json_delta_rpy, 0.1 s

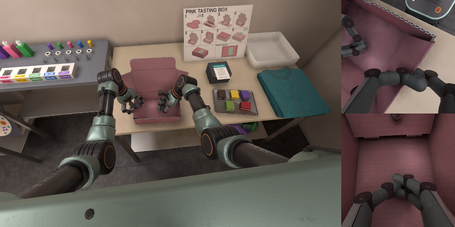R 564 -13 17, 4 53 -84, 100 -6 1, 0, tips 0 -3 142, 12 -2 144, -12 -3 138. L 554 107 58, -5 -30 -95, -40 88 -26, 13, tips 0 32 138, 12 22 97, -12 -18 147. Base. Camera 113 -8 747, 49 -6 -87, -13 -99 0

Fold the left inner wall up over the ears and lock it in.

{"left": {"position": {"x": 1.0, "y": 0.1, "z": -1.1}, "rotation": {"roll": 1.3, "pitch": 1.5, "yaw": 3.5}, "grip": 0.09}}
